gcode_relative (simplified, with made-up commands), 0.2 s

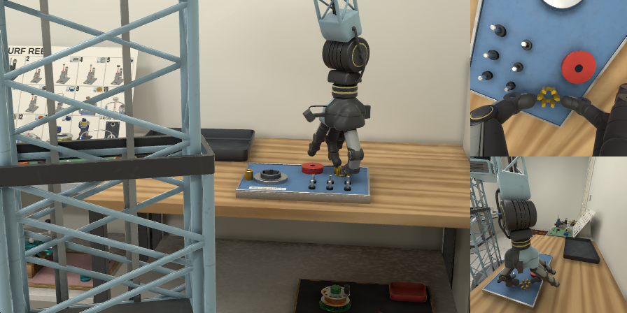R 437 -574 33, -1 0 -100, 100 8 -1, 43, tips 0 -34 158, 30 125 157, 0 32 160, -30 125 157. Camera -1277 19 580, 94 -18 -28, -19 -98 -1

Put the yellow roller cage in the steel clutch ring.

G91 G1 X0.0 Y0.0 Z0.0 A0.0 B0.0 C0.0 S37.8
M100 (thumb) 0.0 4.5 -0.1
M100 (middle) 0.0 -4.4 -0.6
